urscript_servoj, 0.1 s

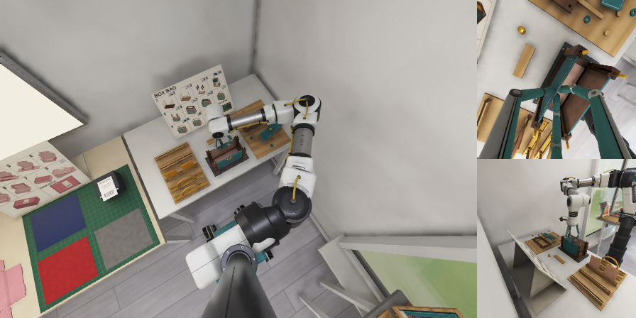R joints 82 51 -100 119 79 -80 -109, 486 -196 112, -4 -2 -100, -100 1 4, 4, tips 0 -8 199, 8 4 200, -7 4 199. Torso joints 448. Base. Camera 29 -37 1141, 31 -18 -93, -50 -87 0
servoj([1.4246, 0.8823, -1.7433, 2.0789, 1.3723, -1.4035, -1.9080])
rq_move(249)
set_thumb([0.000, -0.008, 0.199])
set_index([0.008, 0.004, 0.200])
set_middle([-0.007, 0.004, 0.199])
set_torso([0.448])
set_base([0.000, 0.000, 0.0000])

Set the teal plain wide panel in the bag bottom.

servoj([1.4237, 0.8832, -1.7439, 2.0801, 1.3704, -1.4025, -1.9075])
set_middle([-0.008, 0.005, 0.199])
